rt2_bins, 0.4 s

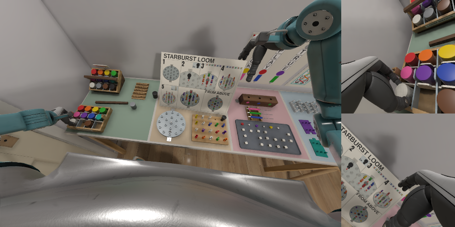R 495 -222 331, 0 0 -100, 100 0 0, 96, tips 15 -12 123, 21 106 124, 4 106 125. L 325 568 50, 0 0 -100, -71 -71 0, 18, tips 15 -23 124, 15 -67 125, 7 -44 65. Base. Camera 115 8 604, 49 6 -87, 11 -99 0

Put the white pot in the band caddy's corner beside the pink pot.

0 128 128 128 128 128 128 0 128 128 128 128 128 128 128 128 128 128 128 127 128 128 128 189 128 135 128 128 121 129 128 128 128 128 128 128
